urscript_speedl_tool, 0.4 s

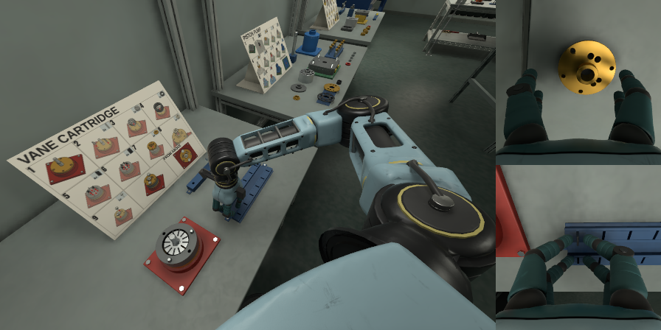R -54 538 293, 0 100 -1, 50 0 86, 13, tips 18 -15 131, 19 14 131, -19 14 131, -19 -15 131. L -581 525 -182, 0 100 0, 18 0 98, 112, tips 18 66 131, 19 -66 132, -19 -66 132, -19 66 131. Base. Camera 572, 0 76 65, 100 0 0

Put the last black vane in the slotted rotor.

speedl(in_tool([0.001, -0.003, 0.001, 0.00, 0.00, 0.00]), a=5) # right
rq_move(248) # right
set_thumb([0.000, 0.012, 0.000]) # right
set_index([0.000, -0.013, 0.000]) # right
set_middle([0.000, -0.013, 0.000]) # right
set_ring([0.000, 0.011, 0.000]) # right
speedl(in_tool([0.000, 0.000, 0.000, 0.00, 0.00, 0.00]), a=5) # left
rq_move(0) # left
set_thumb([0.000, 0.000, 0.000]) # left
set_index([0.000, 0.000, 0.000]) # left
set_middle([0.000, 0.000, 0.000]) # left
set_ring([0.000, 0.000, 0.000]) # left
set_base([0.000, 0.000, 0.000])
